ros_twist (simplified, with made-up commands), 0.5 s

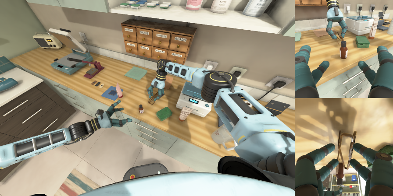R 555 -133 42, -30 30 -91, -71 -71 0, 34, tips 19 -25 131, 19 25 131, -19 20 131, -19 -20 131. L 431 65 93, 40 -90 -17, -91 -41 0, 112, tips 19 71 129, 19 -71 129, -19 -39 131, -19 39 131. Camera 140 -22 574, 61 -9 -79, -16 -99 -1

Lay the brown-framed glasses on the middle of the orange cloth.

right_twist: {linear: {x: 0.061, y: -0.042, z: 0.063}, angular: {x: 0.00, y: 0.00, z: -1.05}}
right_gripper: {position: 0.018}
right_thumb: {thumb_x: 0.000, thumb_y: 0.000, thumb_z: 0.000}
right_index: {index_x: 0.000, index_y: 0.000, index_z: 0.000}
right_middle: {middle_x: 0.000, middle_y: 0.000, middle_z: 0.000}
right_ring: {ring_x: 0.000, ring_y: 0.000, ring_z: 0.000}
left_twist: {linear: {x: 0.000, y: 0.000, z: 0.000}, angular: {x: 0.00, y: 0.00, z: 0.00}}
left_gripper: {position: 0.112}
left_thumb: {thumb_x: 0.000, thumb_y: 0.000, thumb_z: 0.000}
left_index: {index_x: 0.000, index_y: 0.000, index_z: 0.000}
left_middle: {middle_x: 0.000, middle_y: 0.000, middle_z: 0.000}
left_ring: {ring_x: 0.000, ring_y: 0.000, ring_z: 0.000}
